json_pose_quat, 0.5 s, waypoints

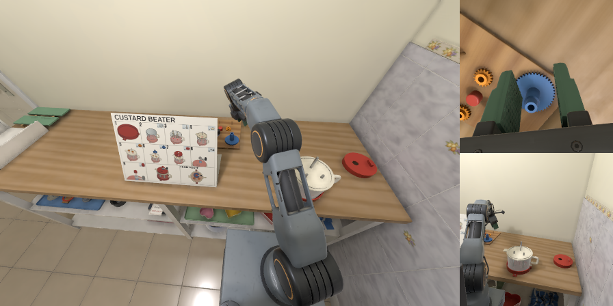R 656 155 136, 23 -25 -94, -72 -70 1, 34. Base. Camera 17 173 627, 65 5 -76, 8 -100 0
{"arm": {"position": [0.656, 0.155, 0.136], "rotation": [0.071, 0.908, -0.382, 0.156], "gripper": 0.034}, "base": [0.000, 0.000, 0.000]}

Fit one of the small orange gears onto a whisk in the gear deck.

{"arm": {"position": [0.728, 0.236, 0.068], "rotation": [0.001, 0.975, -0.016, 0.223]}}
